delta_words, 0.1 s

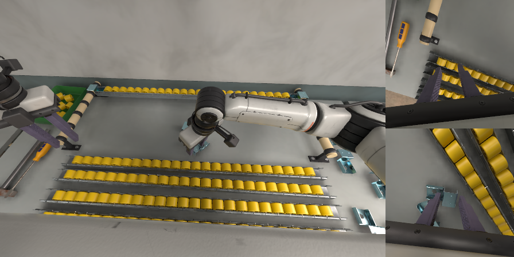R 9 488 267, -11 98 14, -74 1 -67, 45. L -383 387 236, 0 100 1, 89 0 45, 40. Base. Head 3 54. Camera 525, 0 81 58, 100 0 0

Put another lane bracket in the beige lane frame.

R right 9 up 28 away 3 cw 1 L right 0 B500500500 E501500
